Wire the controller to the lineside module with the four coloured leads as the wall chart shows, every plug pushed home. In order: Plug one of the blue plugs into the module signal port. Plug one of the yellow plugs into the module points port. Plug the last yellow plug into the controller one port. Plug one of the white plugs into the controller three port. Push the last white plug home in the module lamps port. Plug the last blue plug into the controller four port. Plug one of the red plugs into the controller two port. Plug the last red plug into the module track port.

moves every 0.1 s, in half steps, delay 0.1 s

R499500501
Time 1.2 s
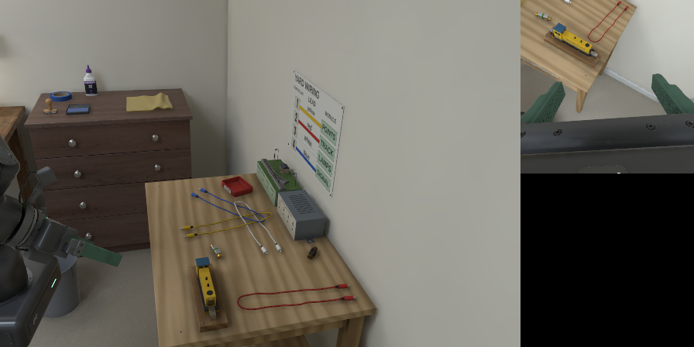C527 R434626408567564538567471432110e348540452

B502504500
B508514500
B516527500
B524538500
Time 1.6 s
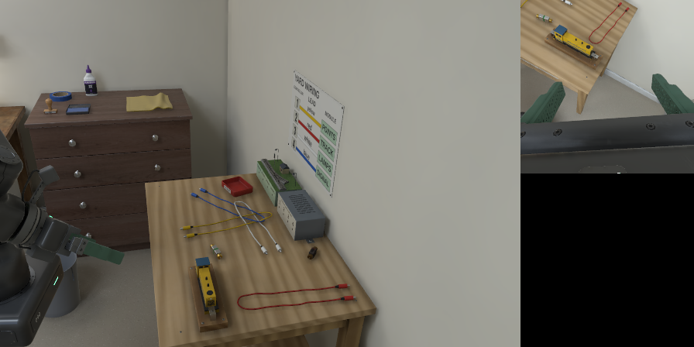C527 R435626411567564539567471432110e349540454

B528545500
R504500501 B530549500
B529548500
B526542500
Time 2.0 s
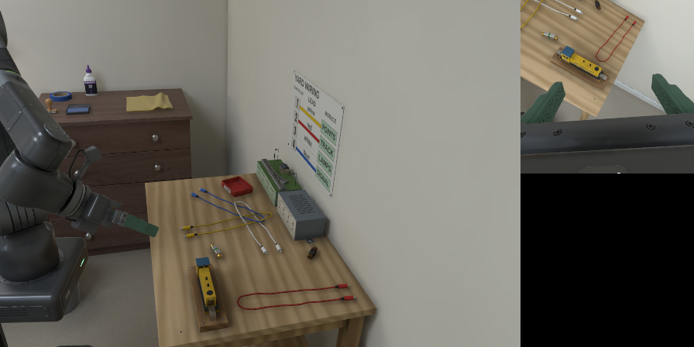C527 R447626433567564538567471432110e359540474

B520533500
B513521500
hold
hold
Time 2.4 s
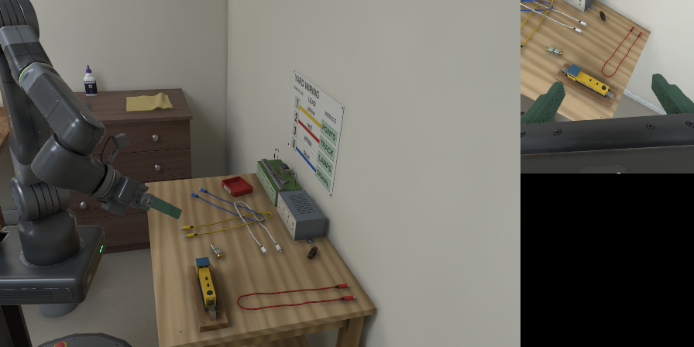C527 R454626446567564538567470432110e367540489

hold
hold
hold
R510502512493488499500
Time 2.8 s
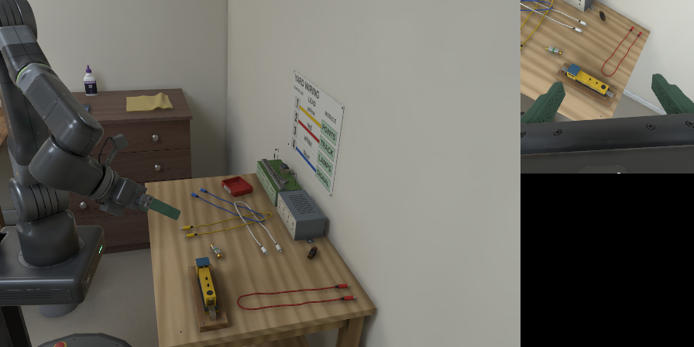C527 R453626445567564538567471432110e367540489

R522508523486474495500
R536512537477460489500
R544516547471448487500
R548518557467440485500
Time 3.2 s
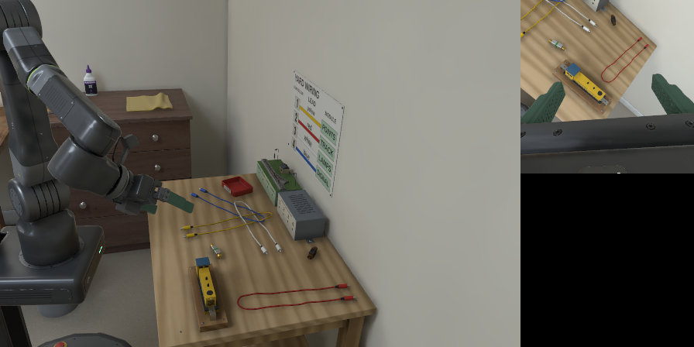C527 R459628451561566544578459453110e370540487

R550520564467436483497
R549518568468434481500
R546520571471434478489
R543520574472434477500
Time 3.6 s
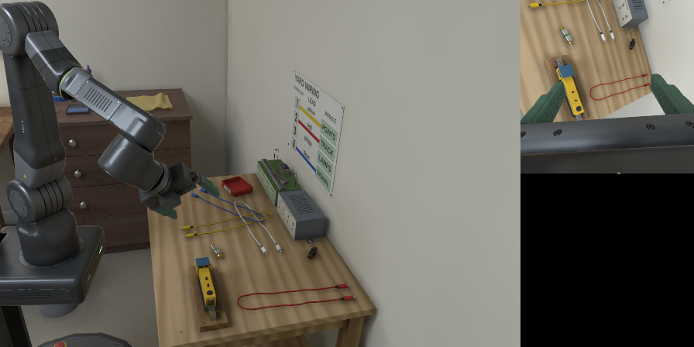C527 R470632465546571554582443506099e379542484

R540522577474434475491
R538522580475432477500
R535522582477432475492
R531522584481432474500
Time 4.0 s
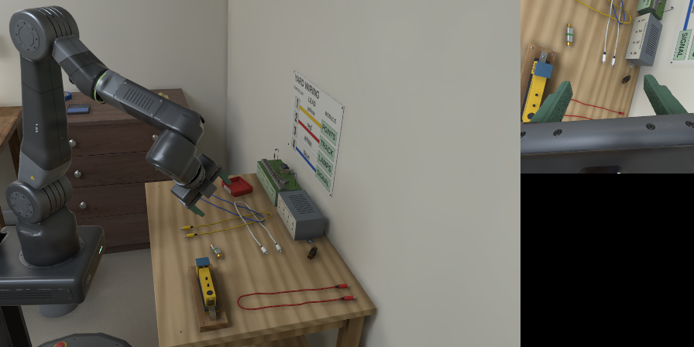C527 R478637481529575559555436554082e389544484

R526522586481432474490
R524524588484432474500
R521524591485430472491
R515526592487430473500
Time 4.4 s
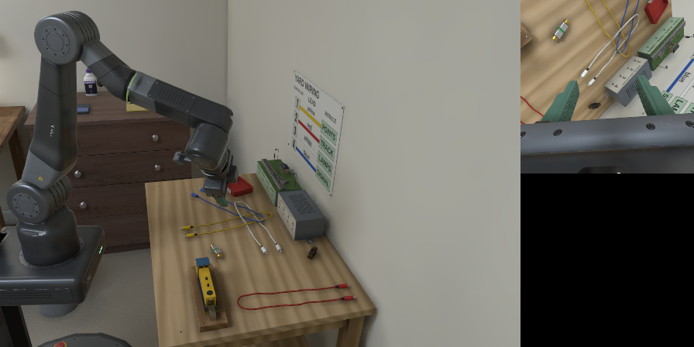C527 R484643500514579560506439579063e399546488

R511524593489430473489
R508524596492430473500
R504524589494436475500
R499514557495460485500
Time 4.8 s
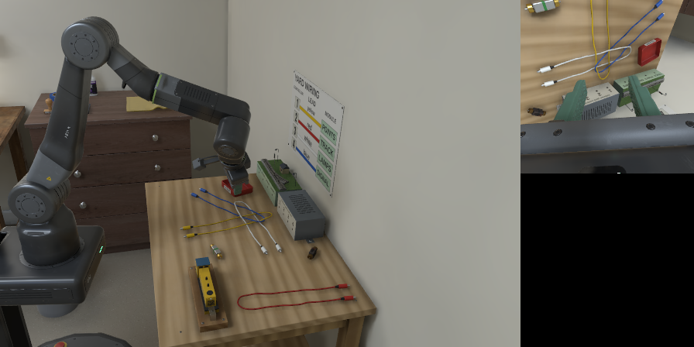C527 R487648521499583556453450573052e408550496

R498502520
hold
hold
R499500499
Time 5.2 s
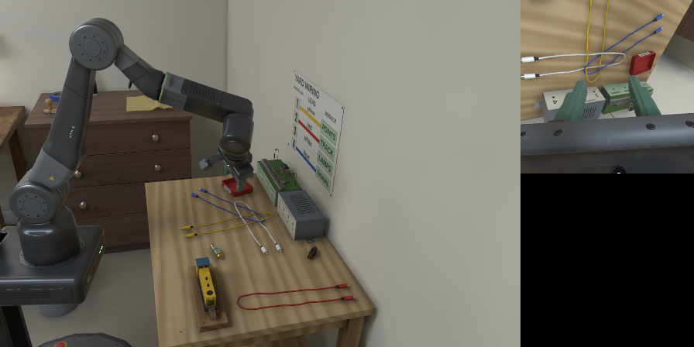C527 R487650526496583555443453567052e410551499

hold
hold
R496498499
hold
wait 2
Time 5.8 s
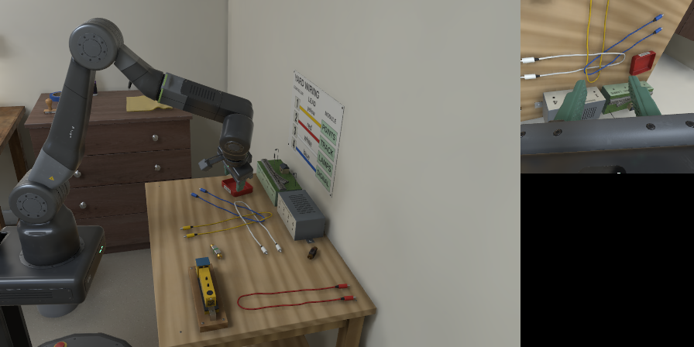C527 R487650525496583555443453568052e410551499

R495510540500470489489
R494522582497438477477
R490530604496428475500
R486528602498428476472
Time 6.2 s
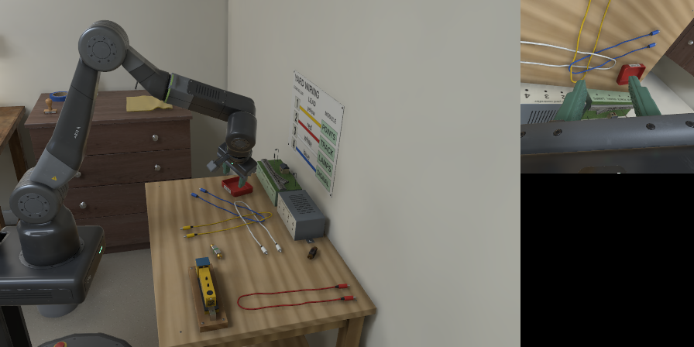C527 R487653537489585552422461548049e413553503

R480526600499428477500
R476528598501430476500
R472530597504432479500
R469534594504432482500
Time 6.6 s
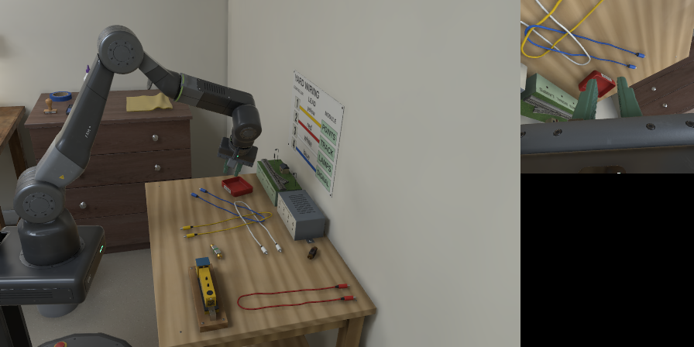C527 R482660559479588542403477500024e417557516

R466536592504434482500
R460540589505438483500
R456544585507442484500
R454550581507446487500
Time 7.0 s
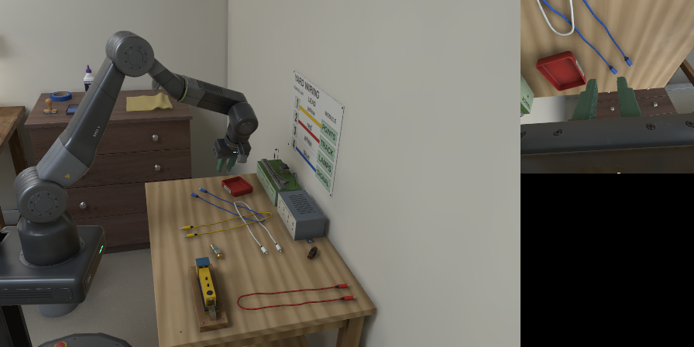C527 R476667576472590534410488458024e419562529

R453556573505450489500
R452562565504456490500
R455562554504466493500
R460560539504478496500
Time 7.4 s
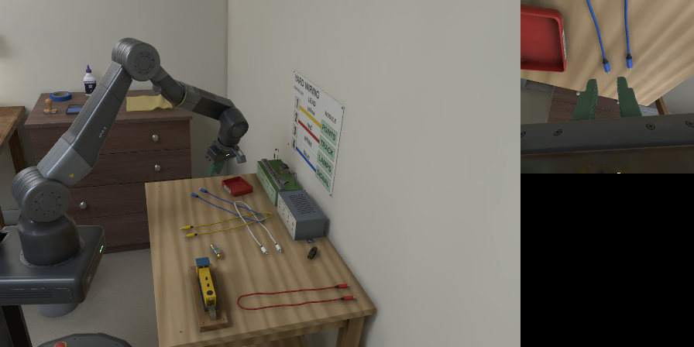C527 R464681594468592525434498424024e419569542

R471548522503488497500
R482534510
R489516503
R494504500
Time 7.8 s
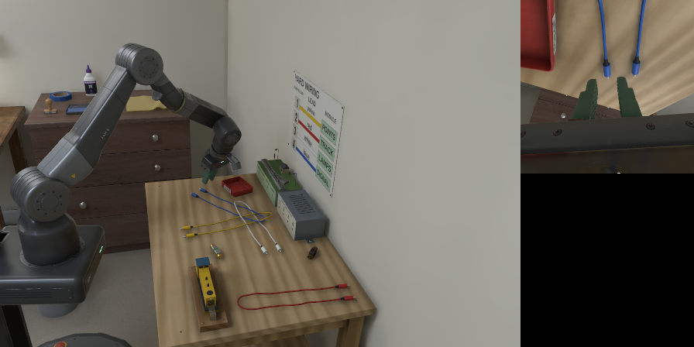C527 R459691599468592523441500419024e419574549

R499498499
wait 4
R500496497
hold
hold
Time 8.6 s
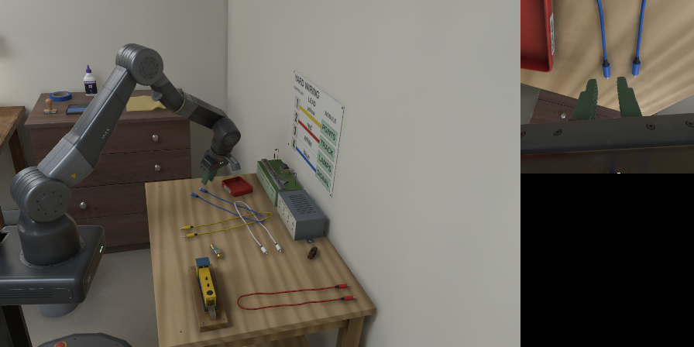C527 R459691599468592523441500420024e419574549

hold
R494508500
R490520505
R489532509
R488538510
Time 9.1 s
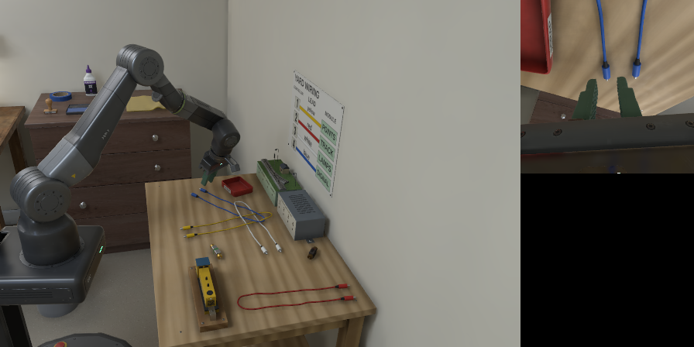C527 R458693600468592523441500420024e420575550

R487536507
R489530506
R490522505
R492514503
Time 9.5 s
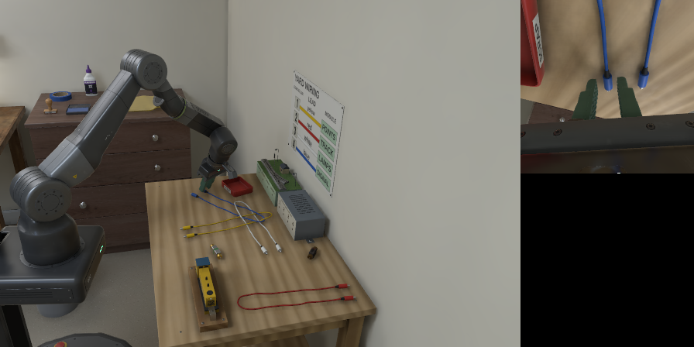C527 R456701602468592523441500420024e421579554

R496506502
hold
R499500499500502500476
hold
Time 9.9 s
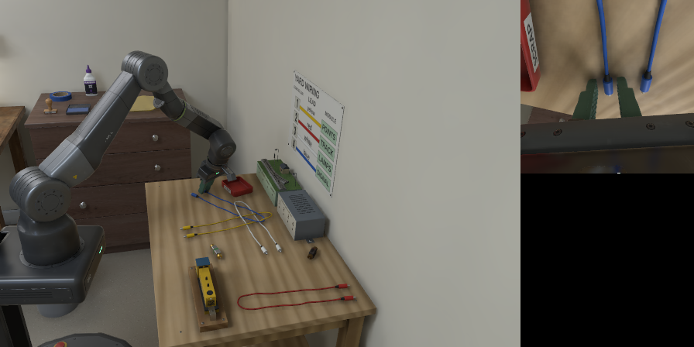C527 R455703603468592523441500420024e421580555

hold
hold
hold
hold
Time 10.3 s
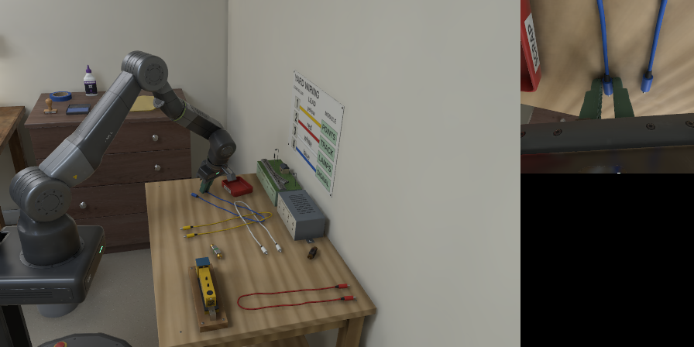C527 R456703603468592524440500420011e421580555

hold
hold
R498482496
R503464497500502500500
R513448498501516499500
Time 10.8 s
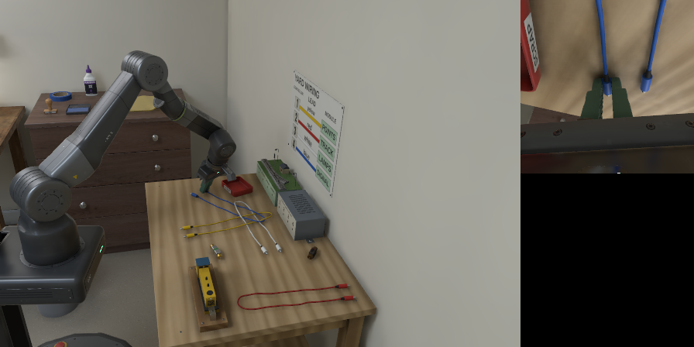C527 R456702603468592524440500420010e421579554

R524446498500534500500
R534454499500552500500
R540468499500564500500
R545476499501570499500
